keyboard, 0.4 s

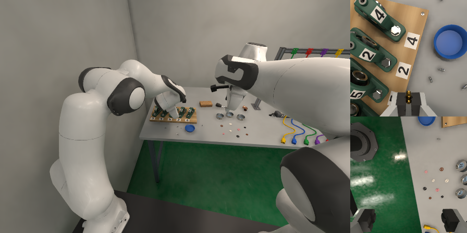R 270 388 578, -10 99 11, 26 -8 96, 80. L 9 610 791, 43 89 17, 20 9 -98, 6. Camera 725, 0 64 77, 100 0 0

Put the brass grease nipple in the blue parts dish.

L> d48 f14 s61 i1 q6 l15 x1
